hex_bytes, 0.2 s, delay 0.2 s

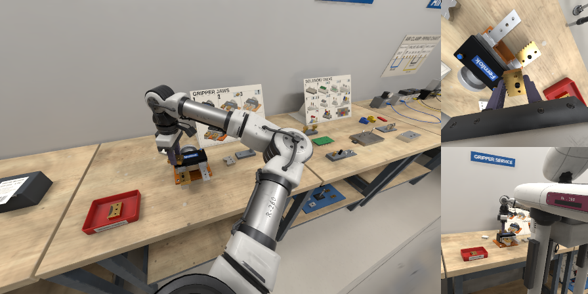R -169 373 412, 0 100 0, -11 0 -99, 37. Base. Camera 1384, 0 61 79, 100 0 0

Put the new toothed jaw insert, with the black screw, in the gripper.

8BE8578068087FC423C1F800800800
